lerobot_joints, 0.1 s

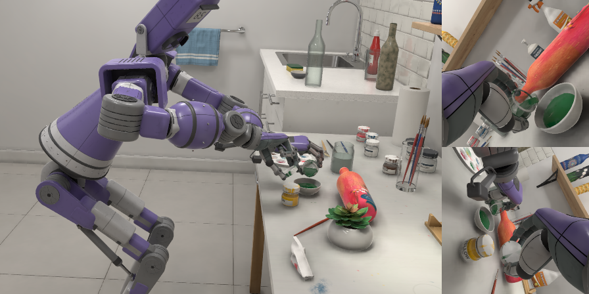R joints 41 94 -15 127 47 -22 8, 533 -299 117, 59 -15 -79, 59 75 30, 38, tips 15 18 124, 23 72 125, 6 71 125, -10 43 55. L joints 102 -5 -86 81 -9 -92 71, 625 -134 68, 59 24 -77, -81 15 -57, 43, tips 15 -15 124, 24 -72 125, 6 -73 125, -10 -43 56. Torso joints 270. Camera 353 -1591 612, -1 95 -32, 100 2 4
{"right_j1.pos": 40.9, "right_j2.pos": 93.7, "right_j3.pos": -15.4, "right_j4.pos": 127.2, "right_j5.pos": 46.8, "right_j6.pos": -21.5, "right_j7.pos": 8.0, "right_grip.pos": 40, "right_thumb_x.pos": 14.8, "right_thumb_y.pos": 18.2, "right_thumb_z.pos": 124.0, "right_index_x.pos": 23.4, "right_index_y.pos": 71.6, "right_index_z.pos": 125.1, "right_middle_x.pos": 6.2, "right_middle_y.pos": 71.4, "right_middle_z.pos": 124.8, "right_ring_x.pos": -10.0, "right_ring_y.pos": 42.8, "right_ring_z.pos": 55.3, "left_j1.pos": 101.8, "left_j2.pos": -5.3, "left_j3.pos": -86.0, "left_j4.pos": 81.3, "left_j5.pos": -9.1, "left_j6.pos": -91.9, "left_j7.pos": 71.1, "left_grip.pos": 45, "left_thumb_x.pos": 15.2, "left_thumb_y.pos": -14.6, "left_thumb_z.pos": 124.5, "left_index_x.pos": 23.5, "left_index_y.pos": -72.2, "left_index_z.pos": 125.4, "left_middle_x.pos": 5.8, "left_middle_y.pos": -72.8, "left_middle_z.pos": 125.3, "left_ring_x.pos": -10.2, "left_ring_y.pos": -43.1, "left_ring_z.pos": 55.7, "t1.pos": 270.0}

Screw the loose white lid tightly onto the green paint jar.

{"right_j1.pos": 40.9, "right_j2.pos": 93.7, "right_j3.pos": -15.4, "right_j4.pos": 127.3, "right_j5.pos": 46.7, "right_j6.pos": -21.6, "right_j7.pos": 8.1, "right_grip.pos": 24, "right_thumb_x.pos": 18.8, "right_thumb_y.pos": 57.3, "right_thumb_z.pos": 110.0, "right_index_x.pos": 21.3, "right_index_y.pos": 50.1, "right_index_z.pos": 118.6, "right_middle_x.pos": 5.7, "right_middle_y.pos": 51.2, "right_middle_z.pos": 116.8, "right_ring_x.pos": -10.0, "right_ring_y.pos": 42.4, "right_ring_z.pos": 55.7, "left_j1.pos": 101.4, "left_j2.pos": -4.8, "left_j3.pos": -85.2, "left_j4.pos": 82.0, "left_j5.pos": -8.9, "left_j6.pos": -91.5, "left_j7.pos": 71.8, "left_grip.pos": 29, "left_thumb_x.pos": 16.4, "left_thumb_y.pos": -35.6, "left_thumb_z.pos": 120.5, "left_index_x.pos": 22.7, "left_index_y.pos": -62.0, "left_index_z.pos": 123.5, "left_middle_x.pos": 6.2, "left_middle_y.pos": -63.2, "left_middle_z.pos": 122.3, "left_ring_x.pos": -10.2, "left_ring_y.pos": -42.7, "left_ring_z.pos": 55.7, "t1.pos": 270.0}
